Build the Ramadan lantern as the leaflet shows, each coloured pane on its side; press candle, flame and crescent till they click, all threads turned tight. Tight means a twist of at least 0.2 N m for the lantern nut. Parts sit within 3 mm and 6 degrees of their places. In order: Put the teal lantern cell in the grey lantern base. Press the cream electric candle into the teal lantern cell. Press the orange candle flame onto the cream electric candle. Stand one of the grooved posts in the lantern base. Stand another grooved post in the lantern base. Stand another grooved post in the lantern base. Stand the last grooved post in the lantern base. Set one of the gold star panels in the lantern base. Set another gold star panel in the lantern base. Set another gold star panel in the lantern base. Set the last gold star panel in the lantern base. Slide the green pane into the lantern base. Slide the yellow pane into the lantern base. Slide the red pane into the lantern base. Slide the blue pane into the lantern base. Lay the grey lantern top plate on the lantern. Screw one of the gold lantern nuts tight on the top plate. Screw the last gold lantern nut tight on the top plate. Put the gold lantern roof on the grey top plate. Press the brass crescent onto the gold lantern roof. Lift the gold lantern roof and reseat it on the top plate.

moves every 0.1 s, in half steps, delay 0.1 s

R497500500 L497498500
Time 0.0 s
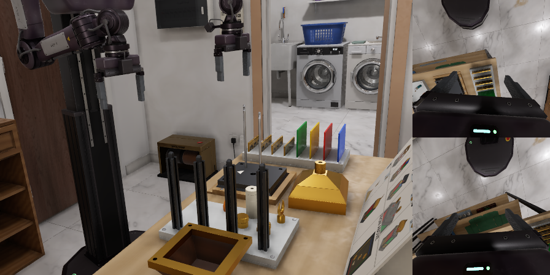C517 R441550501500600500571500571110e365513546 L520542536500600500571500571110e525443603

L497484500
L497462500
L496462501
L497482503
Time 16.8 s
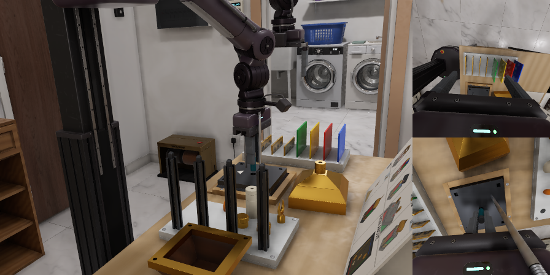C517 R526586468500600500442500418013e480472429 L556541526500600500588500453110e538438589

hold
hold
hold
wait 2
R495496498
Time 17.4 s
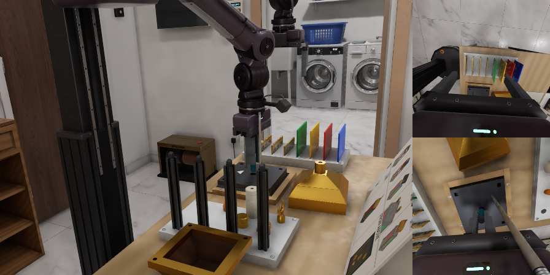C517 R526586468500600500442500418013e480472430 L556541526500600500588500453110e538438589

hold
hold
hold
R496502500
R496506500
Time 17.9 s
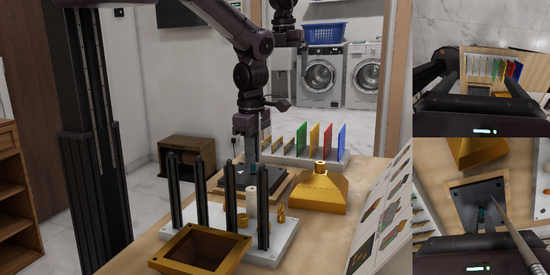C517 R526586468500600500442500418013e480472429 L556541526500600500588500453110e538438589

R496514500
R497518499
R497512499
hold
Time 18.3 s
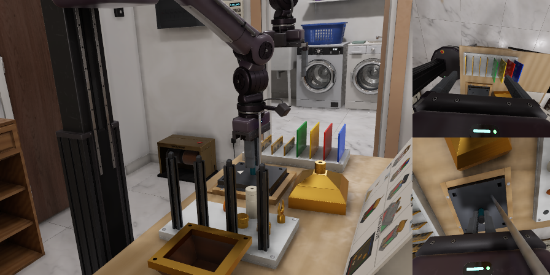C517 R526588468500600500442500418013e479473431 L556541526500600500588500453110e538438589

hold
R497512499
R497522499
R496526500
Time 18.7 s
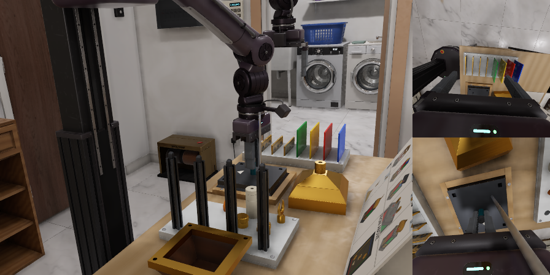C517 R526589468500600500442500418013e479474432 L556541526500600500588500453110e538438589

R496526500
R496524500
hold
hold
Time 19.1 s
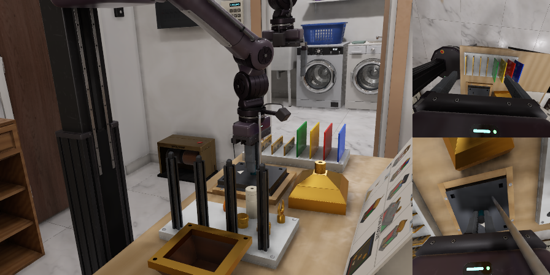C517 R526591468500600500442500418013e479475433 L556541526500600500588500453110e538438589

hold
R496516500
R496508500
R496502500
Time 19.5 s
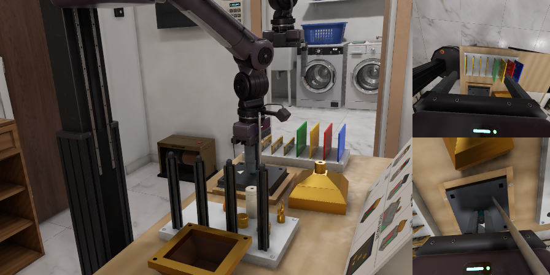C517 R526591468500600500442500418013e479475433 L556541526500600500588500453110e538438589

R496496500
R496494500
hold
hold
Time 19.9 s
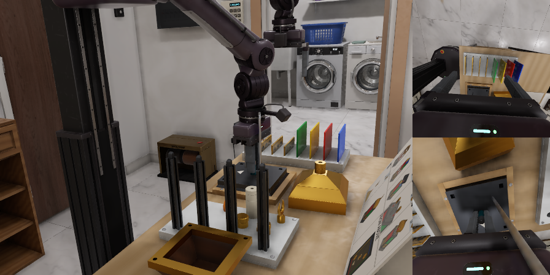C517 R526591468500600500442500418013e479475432 L557541526500600500588500453110e538438589

hold
hold
hold
R497494499500500500513
hold
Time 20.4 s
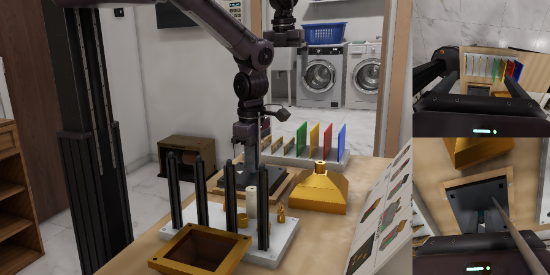C517 R526591468500600500442500418013e479475432 L556541526500600500588500453110e537438590

hold
hold
hold
hold
R497498497
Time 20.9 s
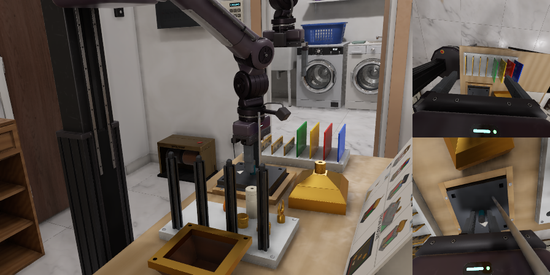C517 R526590468500600500442500418026e479475432 L556541526500600500588500453110e538438589

R497482499
R497462499e507474486
R497436497
R493418494
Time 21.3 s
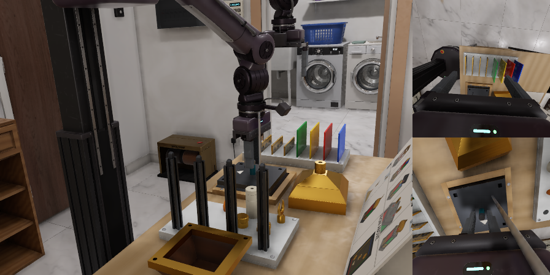C517 R526586468500600500442500418026e480472430 L556541526500600500588500453110e538438589

R485420482
R477432464
R468456440
R462478421501500502506
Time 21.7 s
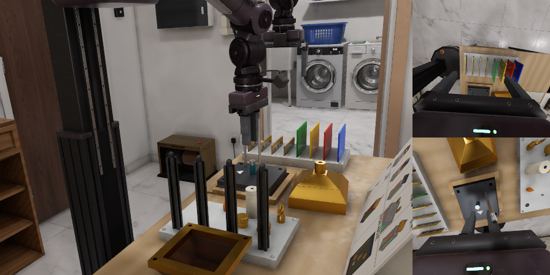C517 R524570464500600500442500418026e478462419 L556541526500600500588500453110e538438589

R462498412
R471510408500500500513
R486522407
R500528408500500500506e480498480
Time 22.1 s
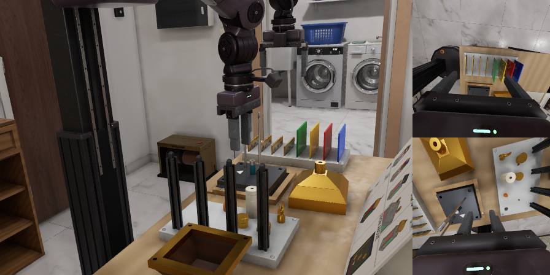C517 R517568445500600500442500418039e469458405 L556541526500600500588500453110e538438589

R510532412e493504494
R516532418e499512503
R511526438e502512505
R507516457
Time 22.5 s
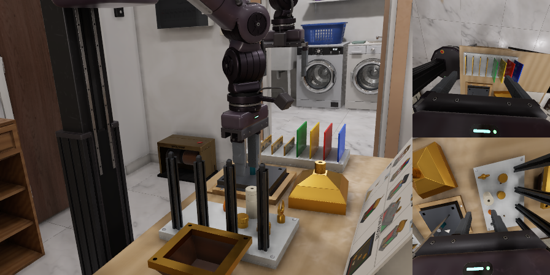C517 R519575426500600500442500418045e465459402 L556541526500600500588500453110e537438590

R502506479
R498502495
hold
hold
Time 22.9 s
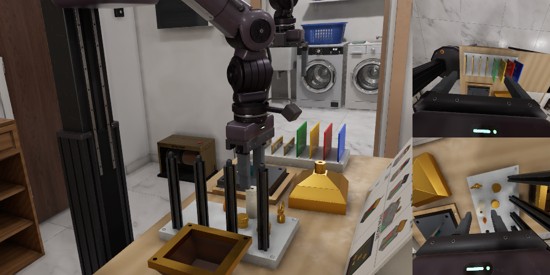C517 R520578420500600500442500418045e465460403 L556541526500600500588500453110e537438590

hold
hold
R497518499
R497538499
R496546502
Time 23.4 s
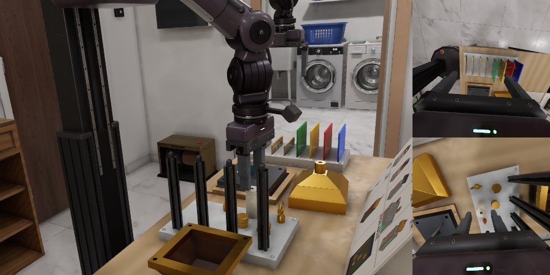C517 R520580420500600500442500418045e466461403 L556541526500600500588500453110e537438590

R498542501
R498526501
hold
hold
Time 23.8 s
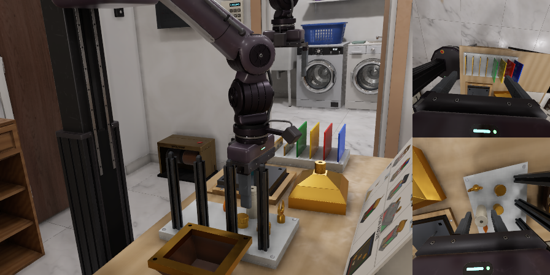C517 R520588420500600500442500418045e467467408 L556541526500600500588500453110e537438590

R495498498499500498460
R497498499499500498460
R497498499500500500460
hold
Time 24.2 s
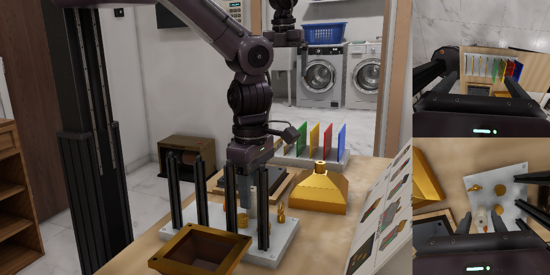C517 R520588420500600500442500418045e467467407 L556541526500600500588500453110e537438590

R498498501500500500462
hold
hold
R496498500
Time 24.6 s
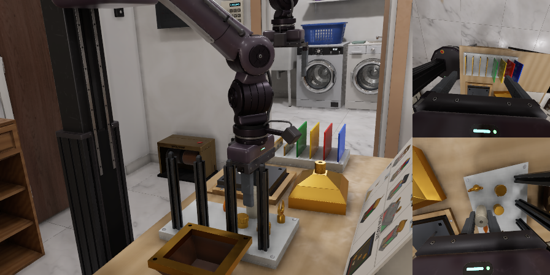C517 R520588420500600500442500418026e467467407 L556541526500600500588500453110e537438590

hold
hold
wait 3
R497482499
R498464501
